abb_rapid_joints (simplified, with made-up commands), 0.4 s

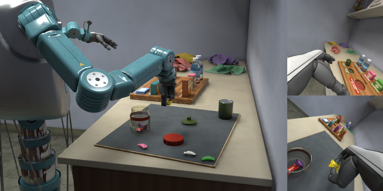R joints 36 49 -31 106 68 -68 -18, 483 -239 108, 1 -1 -100, 63 77 0, 5, tips 18 32 106, 18 59 108, 7 45 63. L joints -25 45 38 138 33 -58 97, 429 430 247, 71 -41 -57, -50 -86 0, 96, tips 15 12 123, 21 -106 124, 4 -106 125. Torso joints 324. Base. Camera 54 -1308 484, 29 92 -28, 95 -31 -2
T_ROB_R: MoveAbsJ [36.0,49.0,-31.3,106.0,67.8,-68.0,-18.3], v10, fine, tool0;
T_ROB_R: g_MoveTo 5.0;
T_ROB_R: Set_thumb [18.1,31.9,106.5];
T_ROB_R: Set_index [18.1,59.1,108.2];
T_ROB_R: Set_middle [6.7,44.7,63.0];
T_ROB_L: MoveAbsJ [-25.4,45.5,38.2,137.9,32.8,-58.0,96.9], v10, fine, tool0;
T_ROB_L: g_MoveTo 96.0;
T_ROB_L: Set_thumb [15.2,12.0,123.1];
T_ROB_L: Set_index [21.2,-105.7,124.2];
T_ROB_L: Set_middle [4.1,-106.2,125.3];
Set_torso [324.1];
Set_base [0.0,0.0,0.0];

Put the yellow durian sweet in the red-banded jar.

T_ROB_R: MoveAbsJ [27.3,56.7,-29.0,123.4,69.9,-67.1,-13.8], v300, fine, tool0;
T_ROB_R: g_MoveTo 0.0;
T_ROB_R: Set_thumb [18.1,34.0,104.9];
T_ROB_R: Set_index [18.9,54.0,106.0];
T_ROB_R: Set_middle [6.7,44.8,62.9];
T_ROB_L: MoveAbsJ [-25.4,45.5,38.2,137.9,32.7,-58.1,97.0], v10, fine, tool0;
